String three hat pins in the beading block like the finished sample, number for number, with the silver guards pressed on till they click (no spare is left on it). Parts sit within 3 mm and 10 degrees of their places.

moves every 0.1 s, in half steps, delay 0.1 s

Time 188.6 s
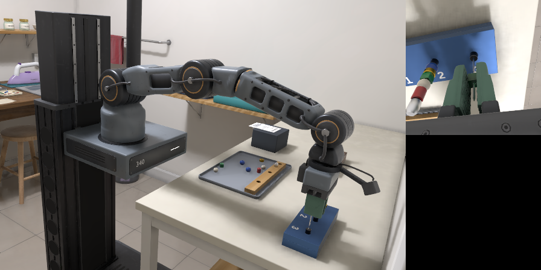C519 R570603414499600500445500416012e505539466

R500526500
R500510500500500500500
hold
hold
hold
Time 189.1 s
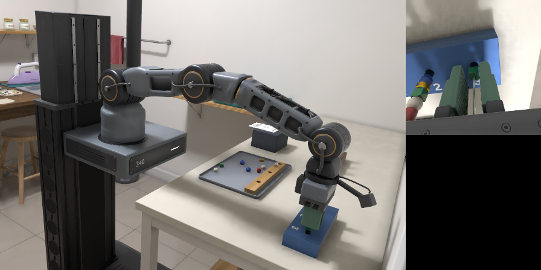C519 R570609414500600500445500416022e505541466

R500494500
R500476500
R500454500
R498432500
R500420502
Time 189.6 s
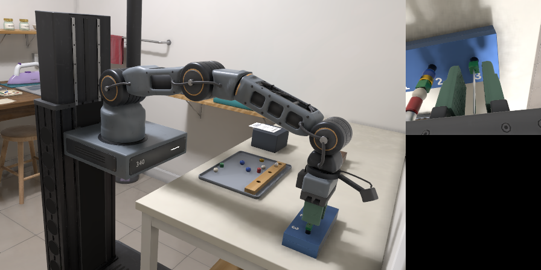C519 R570604414500600500445500416024e505539466

R498428518
R497448538
R495470568
R492486592
R490498608
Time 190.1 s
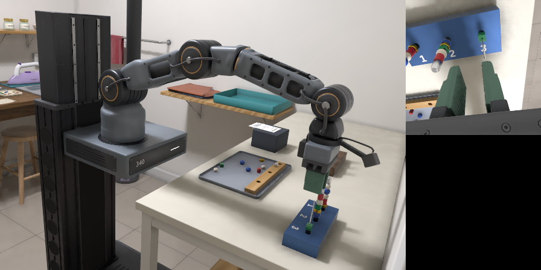C519 R570589422500600500445500416024e502525471

R489504610
R489512610
R490516608
R490518608
R492520606
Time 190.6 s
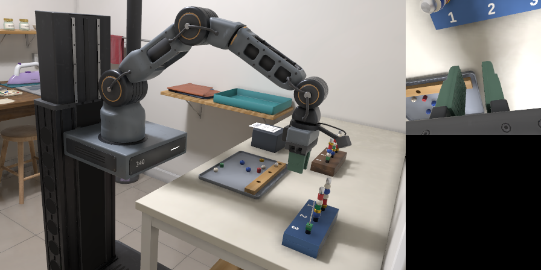C519 R567590450500600500445500416024e498507486

R492522608
R492524608
R490526606
R490528604
R492530604
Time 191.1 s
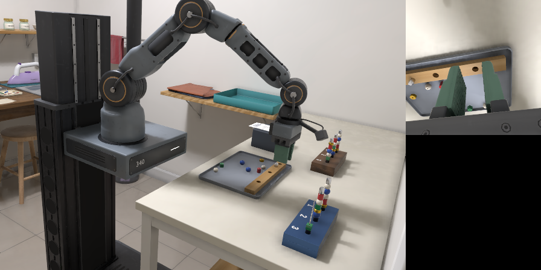C519 R565596478500600500445500416024e496501498

R492534604
R492538602
R491540600
R491546596
R492550586
